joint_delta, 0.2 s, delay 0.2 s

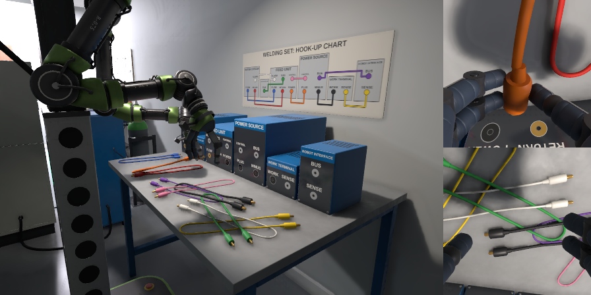R joints 3 -42 139 -37 -80 -107, 234 -289 1010, 6 2 -100, -30 95 0, 84, tips 0 -51 146, 12 50 147, -12 50 147. L joints -24 -10 96 -42 -79 -72, 449 141 886, 27 -10 -96, 30 95 -1, 18, tips 0 18 144, 12 -18 146, -12 -18 146. Torso joints 794. Base. Camera -185 -1000 1230, 55 80 -22, 82 -57 0

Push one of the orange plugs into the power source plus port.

R501500500501501499501t500500500i500501500m500501500 L340663317512319726485t500476489i500521492m500521491 B500500500
